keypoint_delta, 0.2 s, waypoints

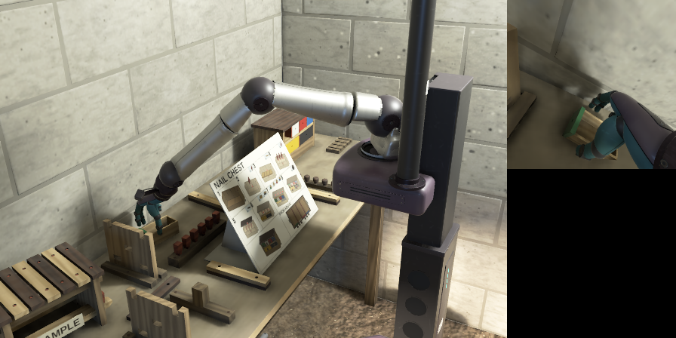R -354 874 1451, -2 100 -3, -74 0 67, 76, tips 15 1 125, 24 92 126, 6 92 126, -10 40 66, -21 39 59. Base. Camera 930, -1 43 90, 100 3 0

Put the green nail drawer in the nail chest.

R500516499497501505503500498t501500499i500500500m500501500r500500500l501500500 B500500500
